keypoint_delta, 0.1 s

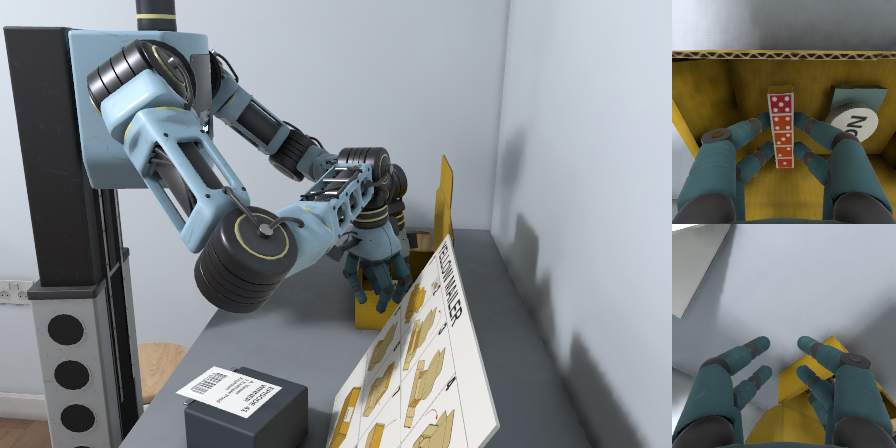R 73 390 898, 14 98 11, -63 0 77, 28, tips 19 -22 131, 19 22 131, -19 22 131, -19 -22 131. L 123 456 1060, 16 99 -1, 9 -1 100, 16, tips 19 14 131, 19 -18 131, -19 -16 131, -19 17 130. Base. Camera 501, 0 28 96, 100 0 0

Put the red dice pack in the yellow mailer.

R500500500503500496497500503t500500500i500500500m500500500r500500500 L500525502500499485503499514t500488495i500519492m500519491r500482493 B500500500
